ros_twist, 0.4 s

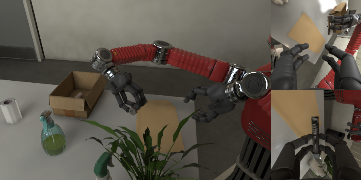R 568 -345 135, -24 72 -65, -38 55 74, 14, tips 18 -15 146, 18 15 146, -18 15 146, -18 -15 146. L 454 -160 197, 13 -72 -68, 5 -68 73, 43, tips 18 32 147, 18 -27 147, -18 -27 147, -18 27 147. Camera 962 232 642, -47 -71 -53, -83 56 -1

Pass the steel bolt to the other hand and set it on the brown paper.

right_twist: {linear: {x: -0.087, y: 0.068, z: 0.060}, angular: {x: 0.61, y: 0.33, z: -0.17}}
right_gripper: {position: 0.000}
right_thumb: {thumb_x: 0.000, thumb_y: 0.000, thumb_z: 0.000}
right_index: {index_x: 0.000, index_y: 0.000, index_z: 0.000}
right_middle: {middle_x: 0.000, middle_y: 0.000, middle_z: 0.000}
right_ring: {ring_x: 0.000, ring_y: 0.000, ring_z: 0.000}
left_twist: {linear: {x: -0.009, y: -0.068, z: 0.009}, angular: {x: -0.58, y: -0.07, z: 0.08}}
left_gripper: {position: 0.036}
left_thumb: {thumb_x: 0.000, thumb_y: -0.004, thumb_z: -0.002}
left_index: {index_x: 0.000, index_y: 0.003, index_z: -0.002}
left_middle: {middle_x: 0.000, middle_y: 0.003, middle_z: -0.002}
left_ring: {ring_x: 0.000, ring_y: -0.003, ring_z: -0.002}
